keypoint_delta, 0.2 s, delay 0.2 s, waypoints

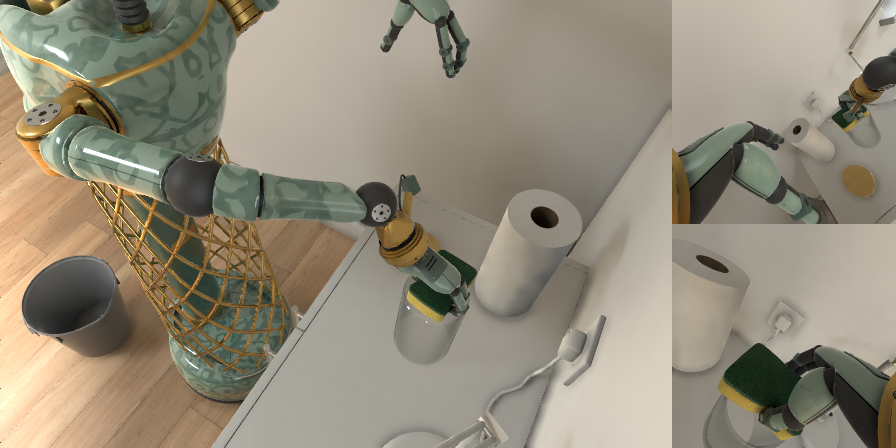R 148 663 358, 11 99 13, 77 0 -64, 43, tips 13 11 104, 18 67 105, 4 67 106. L 111 423 587, 0 100 0, -85 0 52, 81, tips 13 10 103, 18 -89 104, 3 -89 105. Camera 848, 0 81 59, 100 0 0

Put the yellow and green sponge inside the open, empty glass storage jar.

R500506499511501492490501509t500503500i500498500m500498500 L499500500500500499500499499
